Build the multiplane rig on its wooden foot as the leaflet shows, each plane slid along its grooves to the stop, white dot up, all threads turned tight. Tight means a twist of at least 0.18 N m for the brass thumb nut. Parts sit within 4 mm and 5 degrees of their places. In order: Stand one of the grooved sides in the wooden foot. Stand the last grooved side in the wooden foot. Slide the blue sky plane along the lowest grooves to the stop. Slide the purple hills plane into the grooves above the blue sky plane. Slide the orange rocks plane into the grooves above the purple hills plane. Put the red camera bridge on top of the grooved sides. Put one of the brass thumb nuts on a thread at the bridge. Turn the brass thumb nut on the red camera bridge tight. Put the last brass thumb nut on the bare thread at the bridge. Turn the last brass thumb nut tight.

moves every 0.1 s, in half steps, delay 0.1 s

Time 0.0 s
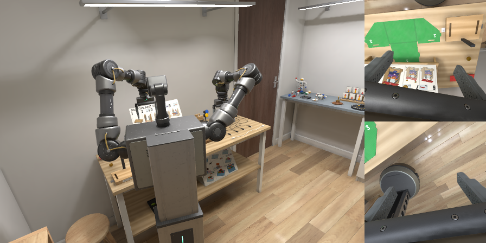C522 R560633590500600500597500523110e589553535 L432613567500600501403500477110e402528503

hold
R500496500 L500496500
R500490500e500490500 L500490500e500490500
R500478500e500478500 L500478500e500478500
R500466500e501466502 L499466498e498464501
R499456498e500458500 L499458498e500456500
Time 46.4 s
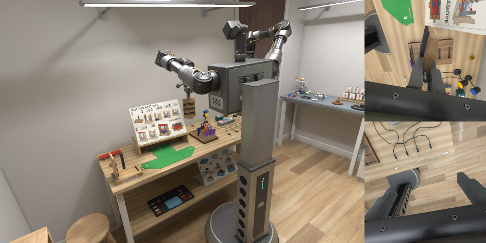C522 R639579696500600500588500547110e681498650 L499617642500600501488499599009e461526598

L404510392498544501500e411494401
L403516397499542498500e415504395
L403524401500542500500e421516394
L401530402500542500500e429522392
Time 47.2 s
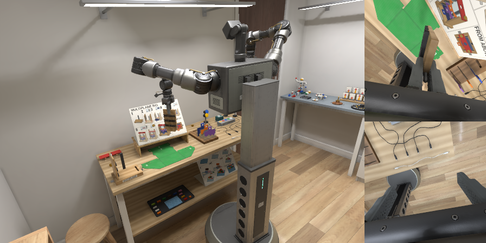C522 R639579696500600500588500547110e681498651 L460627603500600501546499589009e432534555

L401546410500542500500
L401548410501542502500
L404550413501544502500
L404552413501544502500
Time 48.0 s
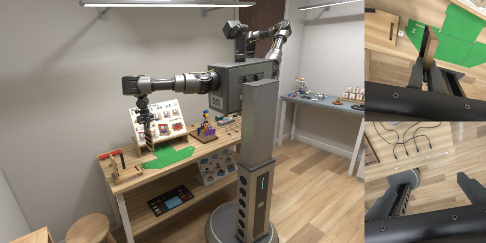C522 R639579696500600500588500547110e681498651 L425647571501600500583499556009e427551518

L414558419e509536452
L422554427e509526466
L445546445501502502500
L465536466
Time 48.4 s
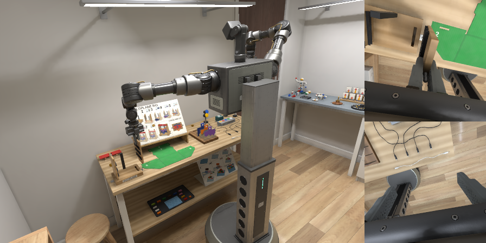C522 R639578696500600500588500547110e681498650 L408658555501600500585499553009e429559507

L483520486
hold
hold
hold
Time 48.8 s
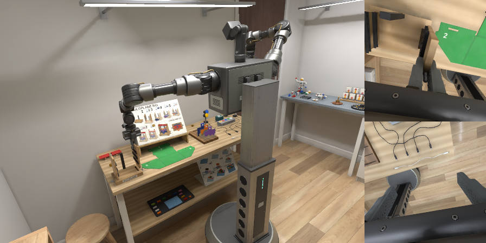C522 R639579696500600500588500547110e681498650 L405662552500600500586500552009e429560506

hold
hold
L497500497
L494502495500498500500
L491504492
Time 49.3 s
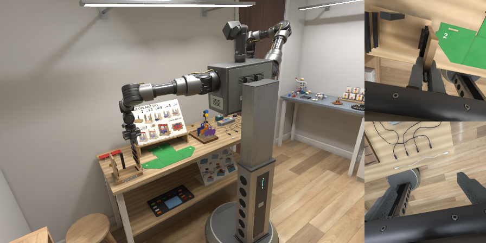C522 R639579696500600500588500547110e681498650 L405662552500600500585500552009e429560506

L491504492
L492506494
L494508495
L495510497499500502500
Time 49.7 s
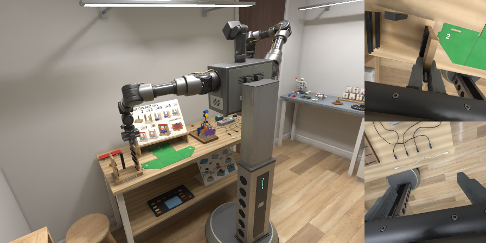C522 R639579696500600500588500547110e681498650 L403664550500600500585500553009e429561506

L495510497
L498512499
L500512500
L502512499
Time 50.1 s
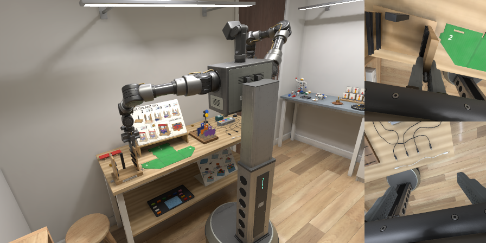C522 R639579696500600500588500547110e681498650 L402666550499600500585501553009e429561508

L500510500
L500512500
L500512500
L500512500
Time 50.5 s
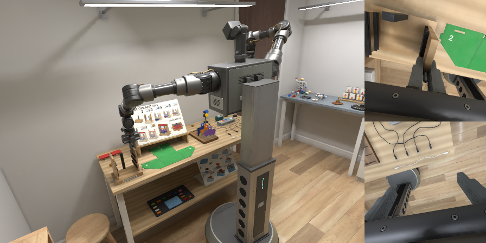C522 R639579696500600500588500547110e681498650 L403669550499600500585501553009e429562509

L500510500
L500512500
L500512500
L500510500e501512502
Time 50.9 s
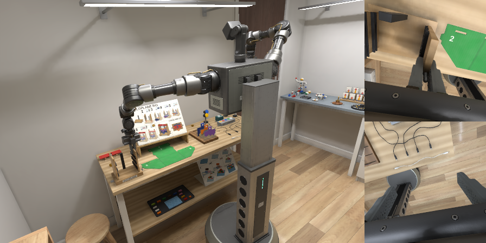C522 R639579696500600500588500547110e681498650 L403671550499600500585501553010e429562510

L500498500e499498498
Le499496498
hold
hold
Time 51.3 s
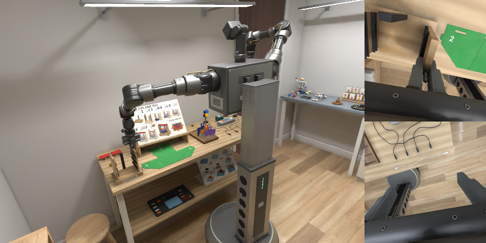C522 R639579696500600500588500547110e681498650 L402671550500600500585501553009e429562510

hold
hold
L500500500500500500530
hold
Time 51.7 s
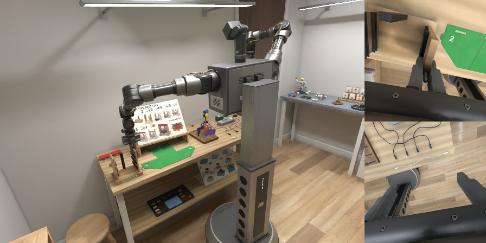C522 R639579696500600500588500547110e681498650 L403670550499600500585501553009e429562510

hold
hold
hold
hold
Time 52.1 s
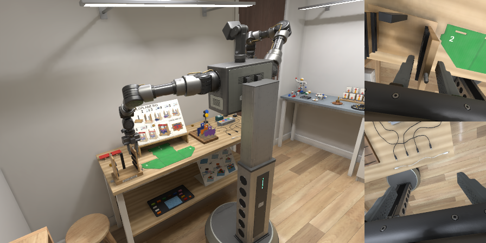C522 R639579696500600500588500547110e681498650 L402671550499600500585501553039e429562510

L500492500
L500476500
L500458500
L502446499
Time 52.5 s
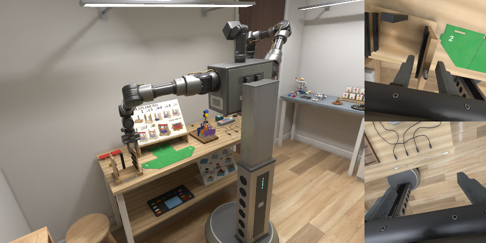C522 R639579696500600500588500547110e681498650 L402667550499600500585501553039e429561508

L505442503
L507444510
L519452528500502500496
L540460559502506499500
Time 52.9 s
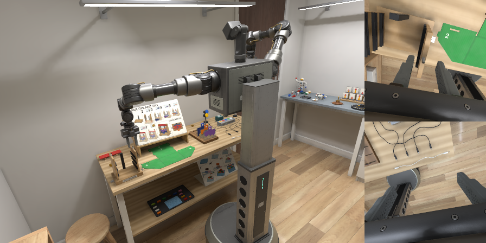C522 R639578696500600500588500547110e681498650 L404656552499600500585501552039e430559504

L564468584505514496500
L580474602511526495500
L590478603515538496500
L599480603517544495500
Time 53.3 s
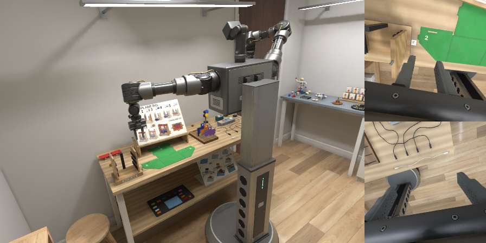C522 R639579696500600500588500547110e681498650 L418650570501600506592496538035e428558511

L604482599519548494500
L606486594521550494500
L608488592521550494500
L611490589521548492500
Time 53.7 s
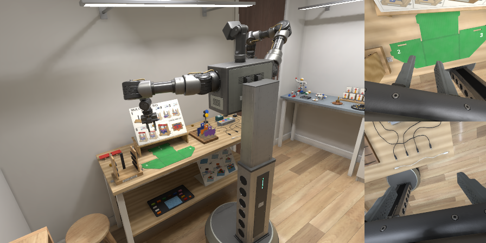C522 R639579696500600500588500547110e681498650 L438647589508598517599491506035e427557520

L616490589521550492500e492498567
L618492584521550494500e499500575
L620494582521550494500e498502580
L618498578521548494500
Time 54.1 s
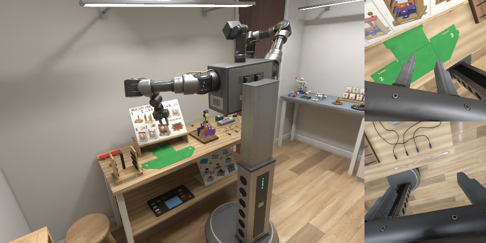C522 R639579696500600500588500547110e681498651 L461646606519595526595488471035e426557535

L620500577521548494500
L620502577521548494500
L620506576519550494500e522522604
L618508578521550494500e529522608
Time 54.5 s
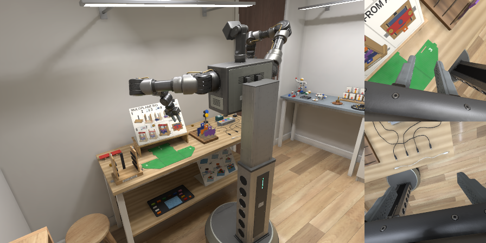C522 R639578696500600500588500547110e681498650 L484646621532590529580491440035e429561554

L617512581519548494500e536526608
L613514580519546494500e543532606
L610516585517540495500e552530608
L605522588513530496500e560530606
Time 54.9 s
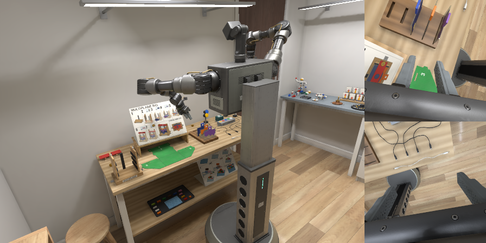C522 R639579696500600500588500547110e681498650 L507649637544585528557497418035e437566575

L598528594510518497500e571530607
L591532598
L579536600502502499500
L563540596
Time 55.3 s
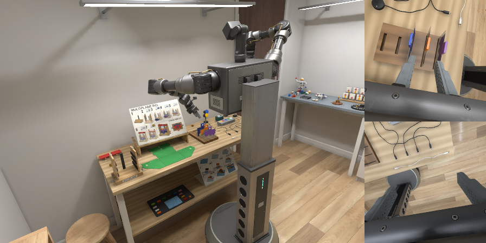C522 R639579696500600500588500547110e681498650 L525655656548584527549500413035e452572595

L545540583
L526534561
L511526536
hold
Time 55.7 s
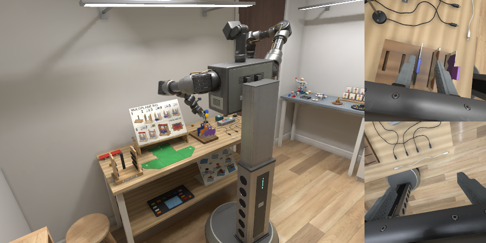C522 R640579696500600500588500547110e681498650 L532661668548583527549499413035e462577604

L499506502
hold
hold
hold
hold
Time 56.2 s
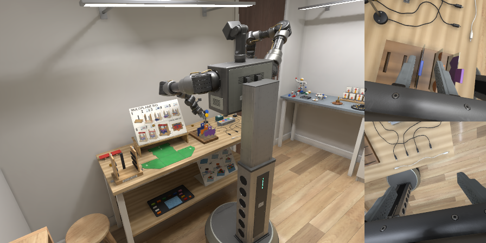C522 R639579696500600500588500547110e681498650 L532662669548583527550500413035e464578605

L498514501
L498530499
L498550499
L498556501501500502500
